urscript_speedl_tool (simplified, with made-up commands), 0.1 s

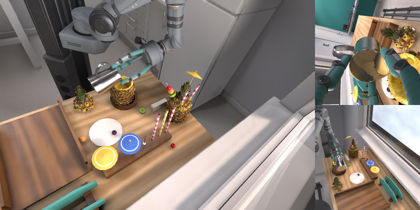R -95 450 519, -77 27 -58, -41 48 78, 70. Base. Camera 638, 12 77 63, 99 -15 0

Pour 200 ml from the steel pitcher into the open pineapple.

speedl(in_tool([0.020, -0.012, 0.019, -0.36, -0.59, -0.01]), a=5)
rq_move(155)
set_base([0.000, 0.000, 0.00])
